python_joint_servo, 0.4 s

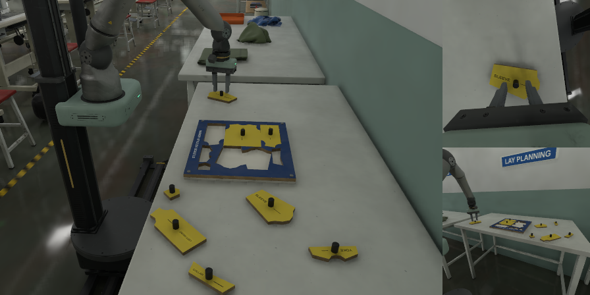R joints 18 31 36 115 -26 43 -43, 490 87 39, 0 0 -100, -97 23 0, 39. Torso joints 493. Base. Camera 588 -1271 541, -6 87 -49, 100 7 0
arm.servo_j([0.315, 0.539, 0.622, 2.000, -0.455, 0.742, -0.752])
arm.gripper.move(0.039)
torso.move(0.493)
base.move(0.000, 0.000, 0.000)

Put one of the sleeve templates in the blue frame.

arm.servo_j([0.300, 0.562, 0.602, 2.004, -0.477, 0.715, -0.738])
